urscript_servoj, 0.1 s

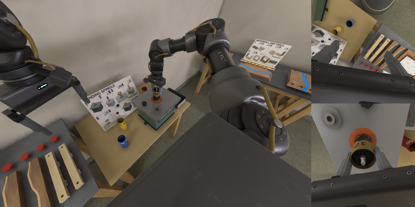R joints 109 47 -125 94 -68 11 -148, 534 -415 283, 0 0 -100, 98 22 0, 51. L joints 151 2 -122 110 -40 48 -132, 404 29 543, 0 0 -100, -42 91 0, 110. Torso joints 810. Base. Camera 111 -51 783, 51 -42 -75, -64 -77 0
servoj([1.8957, 0.8277, -2.1778, 1.6352, -1.1939, 0.1914, -2.5858]) # right
rq_move(136) # right
servoj([2.6405, 0.0351, -2.1248, 1.9221, -0.6932, 0.8432, -2.3092]) # left
rq_move(0) # left
set_torso([0.810])
set_base([0.000, 0.000, 0.0000])

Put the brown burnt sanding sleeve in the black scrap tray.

servoj([1.9772, 0.8300, -2.1653, 1.6525, -1.2626, 0.2431, -2.5830]) # right
rq_move(142) # right
servoj([2.6407, 0.0365, -2.1242, 1.9250, -0.6929, 0.8414, -2.3080]) # left
set_base([0.000, 0.000, -0.0001])
